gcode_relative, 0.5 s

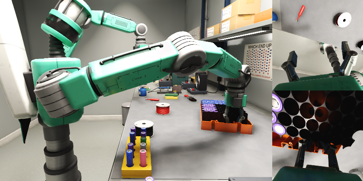R 682 -369 27, 0 0 -100, 70 -72 0, 20. L 524 145 260, 0 0 -100, 0 -100 0, 116. Base. Camera 1 -796 328, 44 87 -20, 89 -46 -3

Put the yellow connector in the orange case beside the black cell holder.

T1 G91 G1 X0.3 Y-0.1 Z-11.1 A0.1 B0.2 C0.0 S30.7
